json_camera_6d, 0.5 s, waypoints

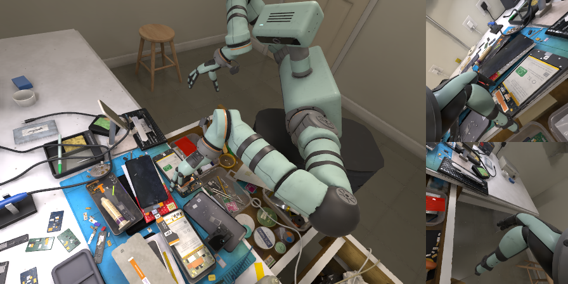R -33 -199 859, -10 67 74, -99 -15 0, 81, tips 13 -10 103, 18 89 104, 3 90 105. L -74 108 655, -14 66 74, 75 -42 51, 60, tips 13 11 103, 13 -89 104, 5 -36 62. Camera 1342, 14 -66 -74
{"right": {"position": [-0.033, -0.199, 0.859], "rotation": [-0.112, 0.731, -0.673, -0.989, -0.147, 0.005], "gripper": 0.081, "thumb": [0.013, -0.010, 0.103], "index": [0.018, 0.089, 0.104], "middle": [0.003, 0.090, 0.105]}, "left": {"position": [-0.074, 0.108, 0.655], "rotation": [-0.647, -0.626, 0.436, 0.750, -0.416, 0.515], "gripper": 0.060, "thumb": [0.013, 0.011, 0.103], "index": [0.013, -0.089, 0.104], "middle": [0.005, -0.036, 0.062]}}

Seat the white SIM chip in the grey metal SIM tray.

{"right": {"position": [-0.033, -0.199, 0.859], "rotation": [-0.112, 0.731, -0.673, -0.989, -0.146, 0.006], "gripper": 0.081, "thumb": [0.013, -0.010, 0.103], "index": [0.018, 0.089, 0.104], "middle": [0.003, 0.090, 0.105]}, "left": {"position": [-0.060, 0.101, 0.666], "rotation": [-0.647, -0.626, 0.436, 0.750, -0.416, 0.515], "gripper": 0.061, "thumb": [0.013, 0.010, 0.103], "index": [0.014, -0.089, 0.104], "middle": [0.006, -0.037, 0.062]}}
